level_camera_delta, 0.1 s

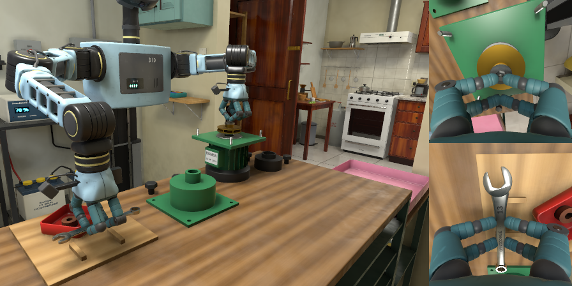R -217 325 526, 1 100 0, -72 0 70, 8, tips 19 -12 108, 19 12 108, -19 12 108, -19 -11 108. L 72 193 1003, 0 100 -1, -52 0 85, 4, tips 18 10 108, 19 -10 108, -19 -5 107, -19 5 107. Base. Camera 1253, 1 25 97, 100 -3 0

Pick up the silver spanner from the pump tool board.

R500500500500500500492t500509494i500483484m500483484r500515488 L504501491500562499496t500495497i500510493m500507495r500493495 B500500500
